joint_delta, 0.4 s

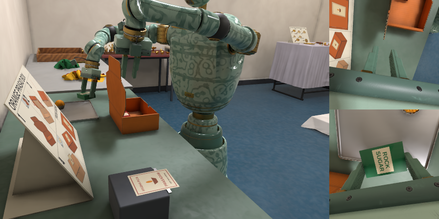R joints 101 55 -101 100 -123 75 33, 575 -291 78, 29 7 -96, -10 -99 -10, 79. L joints 114 9 -95 37 -106 114 -126, 658 106 252, -3 -23 -97, -89 45 -8, 24. Torso joints 249. Base. Camera 1199 737 428, -71 -62 -34, -67 74 4

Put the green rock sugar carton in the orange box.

R554544473726442604642496 L502501500501500500500500 T499 B500500500
